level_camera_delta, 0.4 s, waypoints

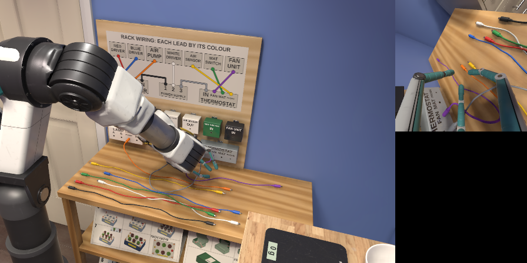R 90 793 1061, 73 67 -15, -66 74 13, 41, tips 0 -27 200, 23 14 199, -24 14 200. Base. Camera 1629, 2 50 87, 100 -4 0

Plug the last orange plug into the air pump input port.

R498499503500506500501t500500500i500500500m500499499 B500500500
